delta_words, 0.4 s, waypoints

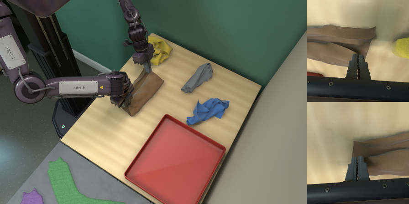R -109 1110 602, 5 100 3, 53 -5 84, 2. L 0 1100 791, 26 92 -29, 56 10 83, 2. Base. Camera 1957, 2 88 48, 100 -2 0

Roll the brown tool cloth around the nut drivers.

R right 5 up 23 near 5 tipaway 2 tipleft 1 close 2 L right 10 up 20 near 6 tipaway 3 tipleft 4 close 2 B500500500
